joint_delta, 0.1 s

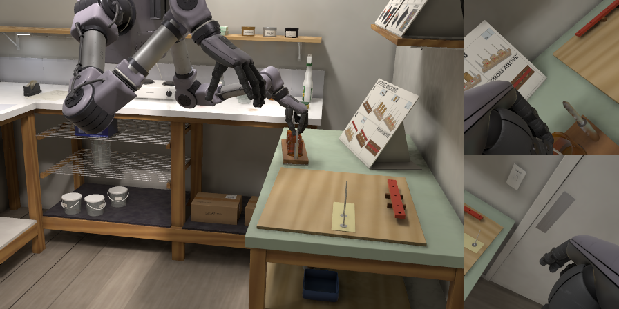R joints 25 47 128 47 -105 28, 483 -393 363, 0 0 -100, 100 0 0, 96, tips 15 -12 123, 26 105 124, 5 106 125, -16 106 122, -40 102 103. L joints -7 27 117 15 -69 18, 456 389 107, 4 2 -100, -99 -10 -5, 0, tips 15 -41 124, 21 -49 125, 5 -50 125, -11 -41 64, -27 -38 58. Torso joints 685. Base. Camera 859 -1478 571, -32 91 -28, 94 33 2

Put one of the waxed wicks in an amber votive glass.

L500498497499503498500t500499500i500501500m500501500r500500500l500500500 B500500500
